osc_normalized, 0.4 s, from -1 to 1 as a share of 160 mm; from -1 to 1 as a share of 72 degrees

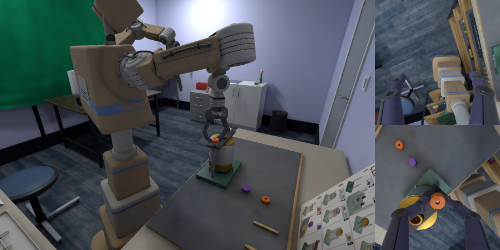R 282 -365 233, 1 0 -100, -89 46 0, 25, tips 0 -21 146, 0 21 146. L 411 148 353, 0 0 -100, 0 -100 0, 126, tips 0 75 146, 0 -74 147. Base. Camera -229 -866 590, 55 74 -38, 81 -59 0

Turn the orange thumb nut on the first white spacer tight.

[-0.001, -0.001, 0.005, 0.001, 0.000, -0.635, 0.84, 0.000, 0.000, 0.000, 0.000, 0.000, 0.000, 0.000, -0.002, 0.000, 0.000, 0.000, 0.000, -1.00, 0.000, 0.000, 0.000, 0.000, 0.000, 0.000, 0.000, 0.000, 0.000]
